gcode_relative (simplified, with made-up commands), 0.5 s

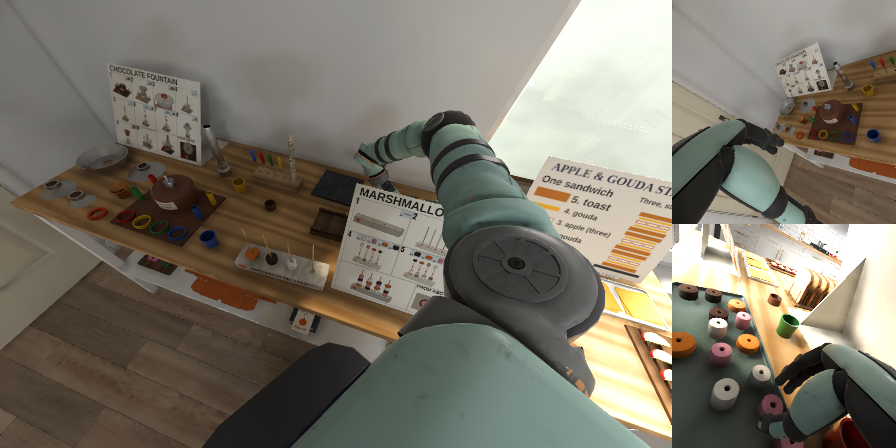R 381 -569 53, -3 -32 -95, -99 11 0, 34, tips 13 16 105, 18 63 105, 3 63 105. L 415 145 519, 0 0 -100, -100 0 0, 81, tips 13 10 103, 18 -89 104, 3 -90 105. Base. Head -39 47. Camera 108 -51 607, 46 -43 -78, -62 -78 6

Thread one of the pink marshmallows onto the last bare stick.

T1 G91 G1 X-5.9 Y2.4 Z-25.3 A0.0 B0.0 C0.0 S19.0
T1 M100 (thumb) 0.1 3.0 0.2
T1 M100 (index) 0.0 -6.3 0.5
T1 M100 (middle) 0.0 -5.0 0.0
